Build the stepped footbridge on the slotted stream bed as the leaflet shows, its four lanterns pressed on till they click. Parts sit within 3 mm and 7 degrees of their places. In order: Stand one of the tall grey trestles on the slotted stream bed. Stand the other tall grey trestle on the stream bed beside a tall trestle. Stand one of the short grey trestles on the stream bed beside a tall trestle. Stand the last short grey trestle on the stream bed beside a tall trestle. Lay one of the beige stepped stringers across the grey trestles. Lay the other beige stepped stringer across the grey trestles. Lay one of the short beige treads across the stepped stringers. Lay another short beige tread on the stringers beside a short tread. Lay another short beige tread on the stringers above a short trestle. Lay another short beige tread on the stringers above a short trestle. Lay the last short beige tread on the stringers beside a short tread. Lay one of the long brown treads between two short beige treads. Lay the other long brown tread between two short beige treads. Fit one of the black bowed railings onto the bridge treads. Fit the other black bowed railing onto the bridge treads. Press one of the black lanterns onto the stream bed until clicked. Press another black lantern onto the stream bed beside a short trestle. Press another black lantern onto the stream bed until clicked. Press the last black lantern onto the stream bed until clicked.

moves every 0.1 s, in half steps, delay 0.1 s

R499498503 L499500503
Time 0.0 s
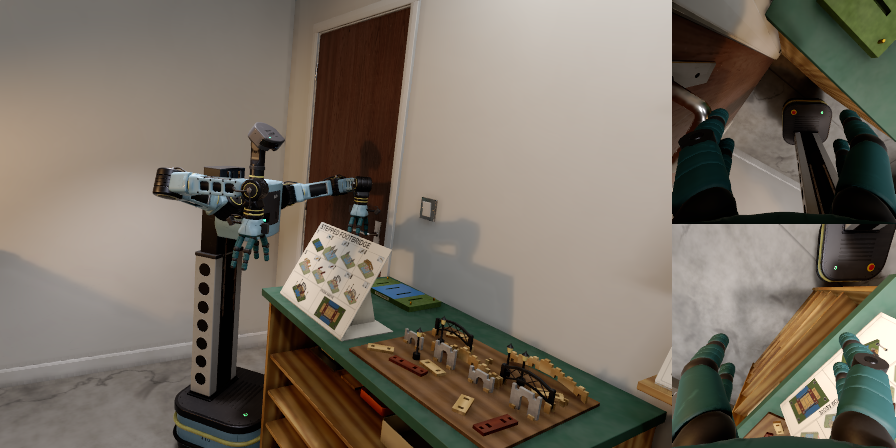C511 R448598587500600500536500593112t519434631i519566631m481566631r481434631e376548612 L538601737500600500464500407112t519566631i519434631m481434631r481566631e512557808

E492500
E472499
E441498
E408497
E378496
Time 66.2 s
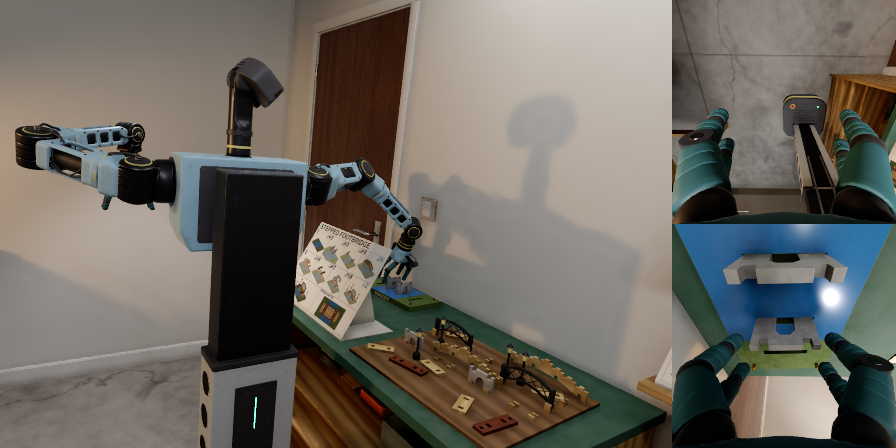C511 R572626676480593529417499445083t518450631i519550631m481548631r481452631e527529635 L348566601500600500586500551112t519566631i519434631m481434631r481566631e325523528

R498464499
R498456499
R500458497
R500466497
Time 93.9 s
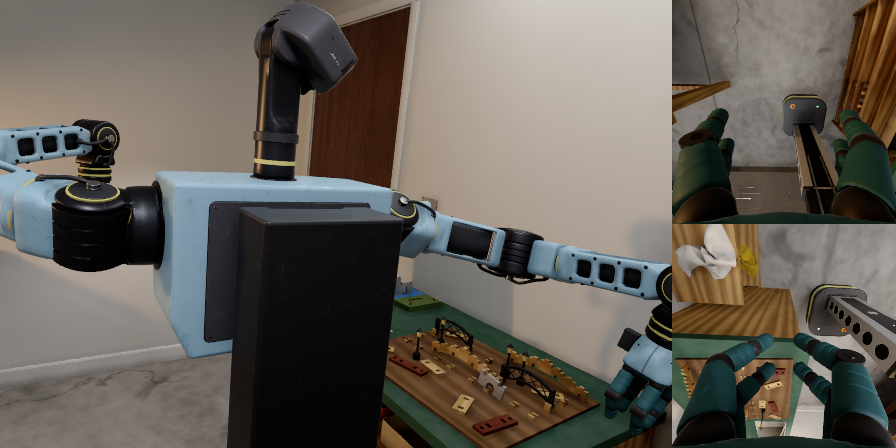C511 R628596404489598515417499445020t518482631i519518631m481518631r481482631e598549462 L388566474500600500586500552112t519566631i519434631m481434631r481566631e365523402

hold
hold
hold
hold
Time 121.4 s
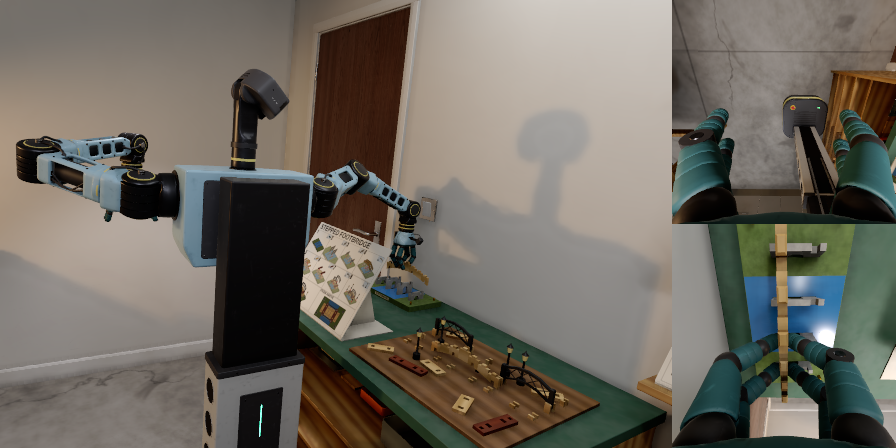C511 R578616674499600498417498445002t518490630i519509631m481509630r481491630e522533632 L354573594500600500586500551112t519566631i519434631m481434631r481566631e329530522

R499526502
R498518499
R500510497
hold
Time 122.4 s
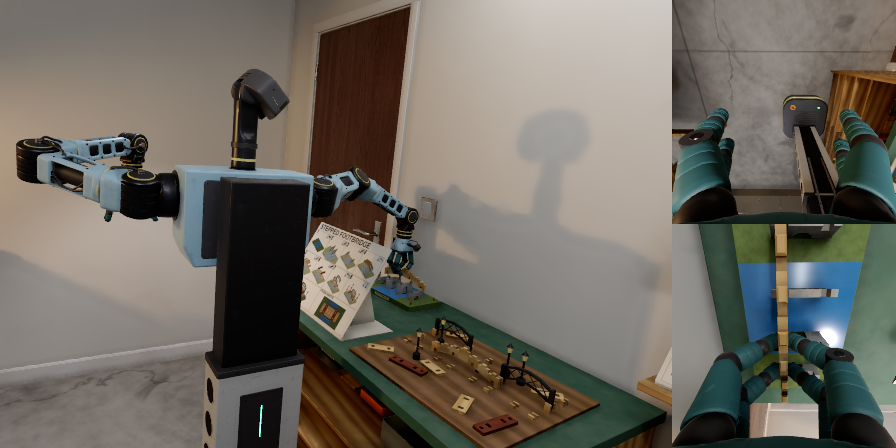C511 R578621675499600499417498445002t518490630i519509631m481509630r481491630e523536632 L354573594500600500586500551112t519566631i519434631m481434631r481566631e329530522

R498510496500502497500
R497512498
R497512498
R497512498500500500500
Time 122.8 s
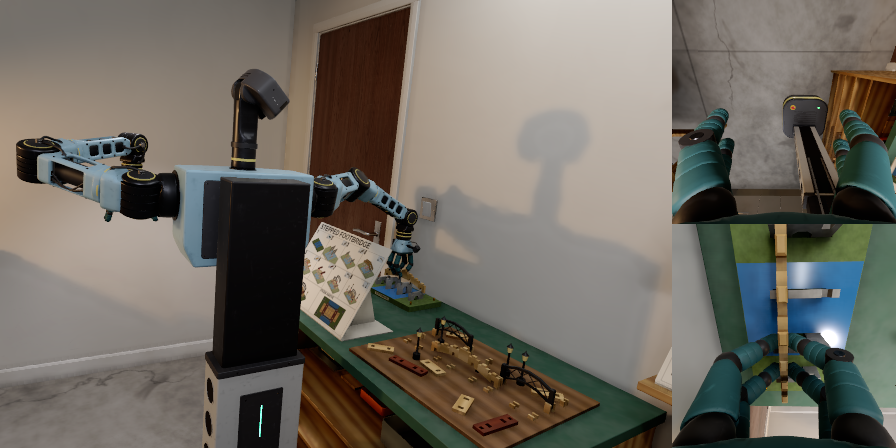C511 R578623675500600499416499445002t518490630i519509631m481509630r481491630e523538632 L354573594500600500586500551112t519566631i519434631m481434631r481566631e329530522

R500510497
hold
hold
hold
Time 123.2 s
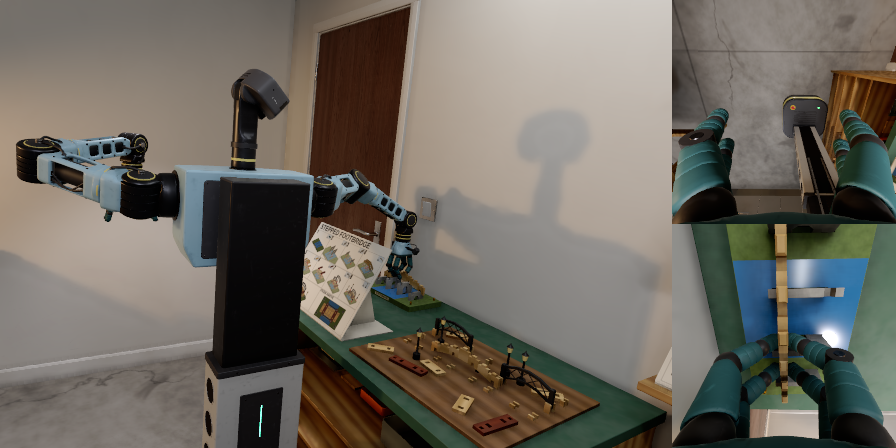C511 R578625676500600499416499445002t518490630i519509631m481509630r481491630e523539632 L354573594500600500586500551112t519566631i519434631m481434631r481566631e329530522

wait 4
R498496496
hold
hold
hold
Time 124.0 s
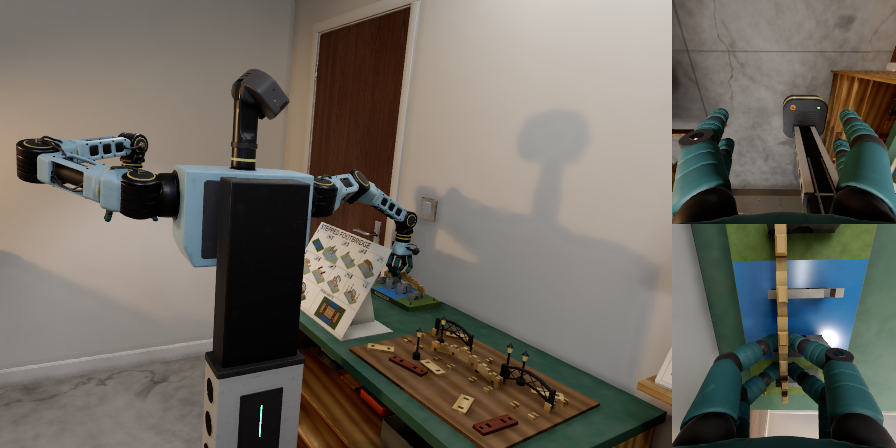C511 R578624675500600499416499445002t518490630i519509631m481509630r481491630e523539632 L354573594500600500586500551112t519566631i519434631m481434631r481566631e329530522

R500498497
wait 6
R500500497
R500502497
R500504497
R500504497
R500504497
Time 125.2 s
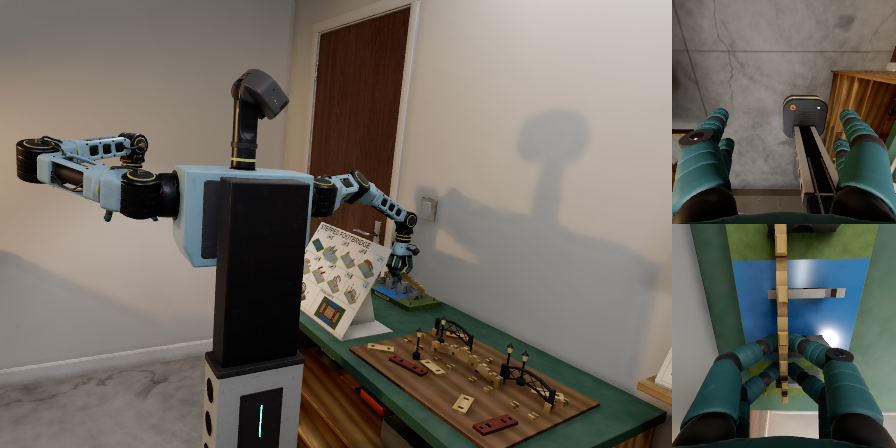C511 R578625675500600499416499445002t518490630i519509631m481509630r481491630e523539632 L354573594500600500586500551112t519566631i519434631m481434631r481566631e329530522

R500504497
R498504496
R498506496
R498510496
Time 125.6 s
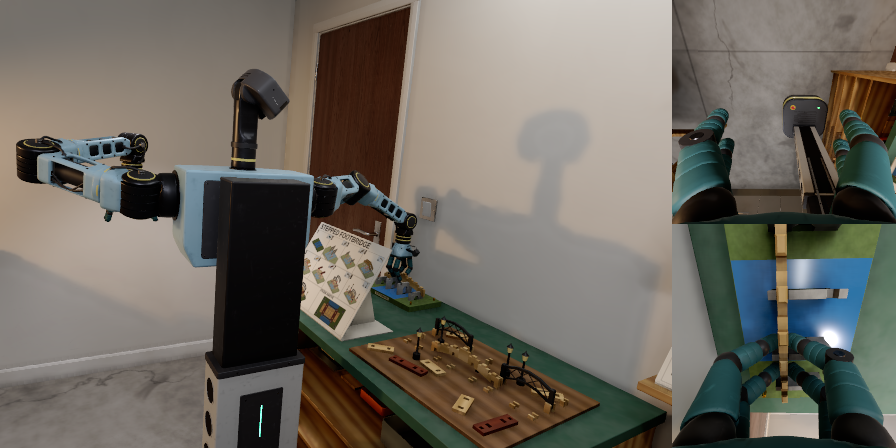C511 R578626675500600499416499445002t518490630i519509631m481509630r481491630e524540632 L354573594500600500586500551112t519566631i519434631m481434631r481566631e329530522

R500512497
R500514497
hold
R500498497
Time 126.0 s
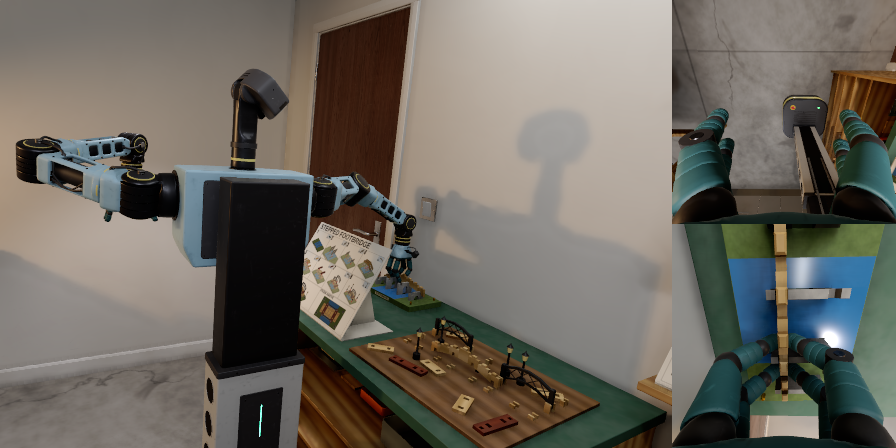C511 R578627675500600498416499445002t518490630i519508631m481509630r481491630e524541632 L353573594500600500586500551112t519566631i519434631m481434631r481566631e330530522

hold
hold
hold
hold
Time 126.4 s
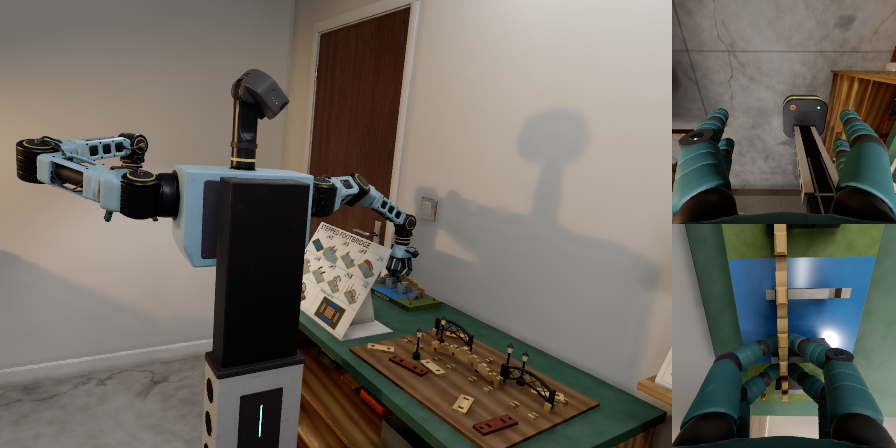C511 R578627675500600498416499445002t518490630i519508631m481509630r481491630e524541632 L354574594500600500586500551112t519566631i519434631m481434631r481566631e330530522

hold
R501488496503500502500
R501480496505502503500
R501478496507502505500
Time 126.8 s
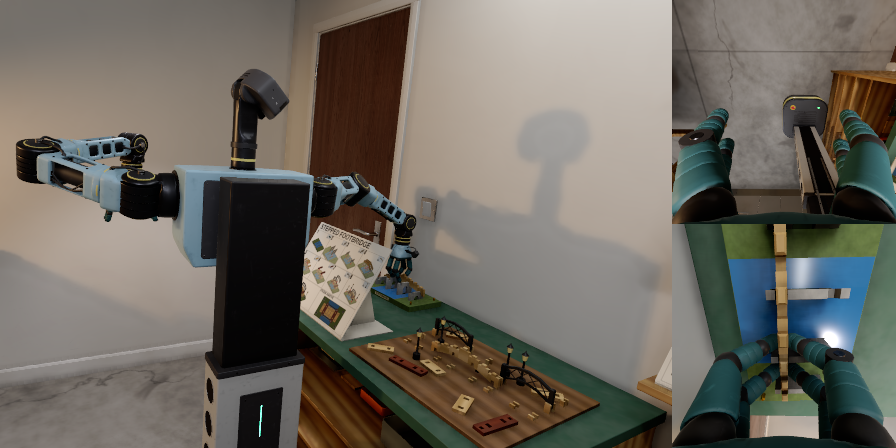C511 R578627675500600498416499445002t518490630i519508631m481509630r481491630e524540632 L354573594500600500586500551112t519566631i519434631m481434631r481566631e329530522

R500486497508502506500
hold
hold
hold
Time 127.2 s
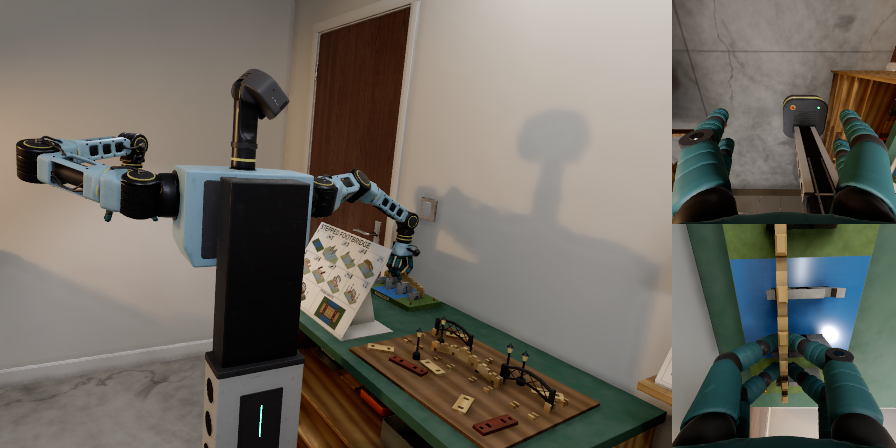C511 R578625675497600502416499446002t518490630i519509631m481509630r481491630e524538632 L354573594500600500586500551112t519566631i519434631m481434631r481566631e329530522

hold
hold
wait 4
R500498497497498498500
R498498499493498495500
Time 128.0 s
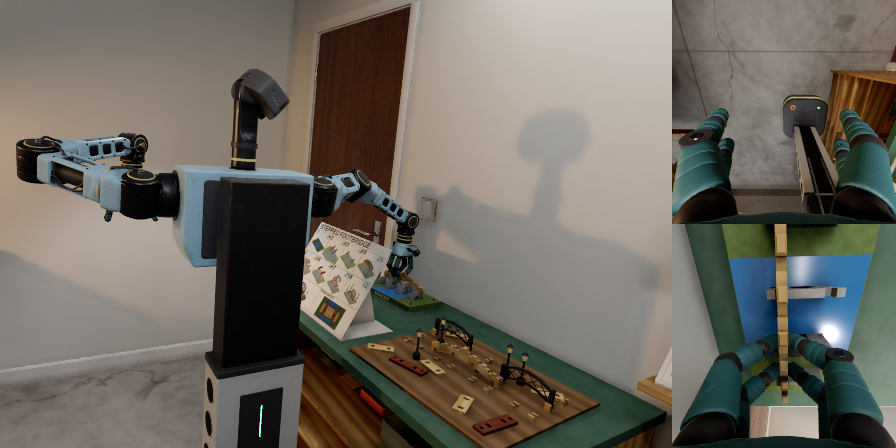C511 R578625675497600502416499446002t518490630i519509631m481509630r481491630e524538632 L354573594500600500586500551112t519566631i519434631m481434631r481566631e329530522

R498500499
R498502499
R498504496
R499504494
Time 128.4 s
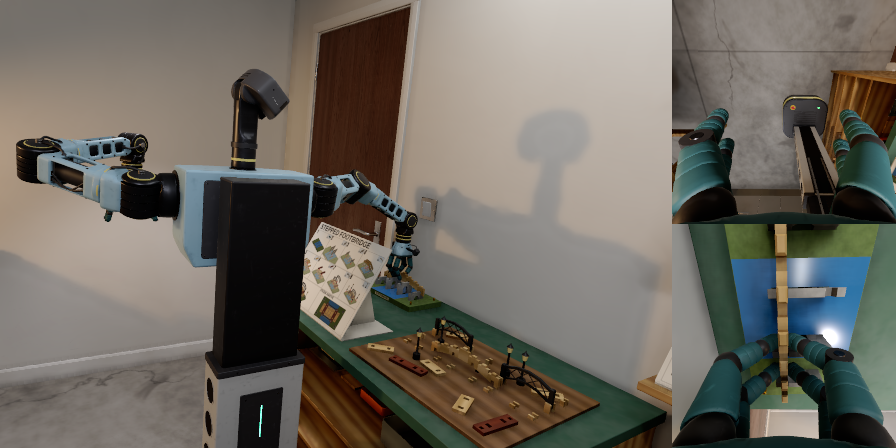C511 R578625676499600499416499445002t518490630i519509631m481509630r481491630e524539632 L354573594500600500586500551112t519566631i519434631m481434631r481566631e329530522

R500504497
R500506497
R500508497
R500510497
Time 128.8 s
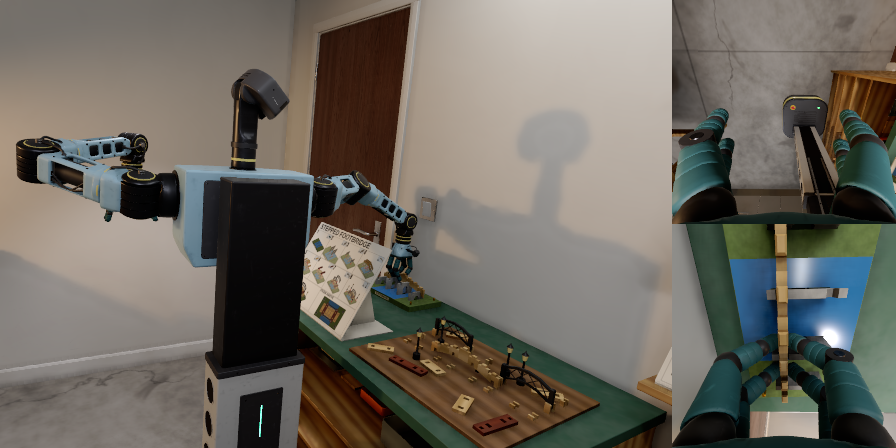C511 R578626675499600499416499445002t518490630i519509631m481509630r481491630e524540632 L354573594500600500586500551112t519566631i519434631m481434631r481566631e329530522

R500510497
R500510497
R498508496
hold
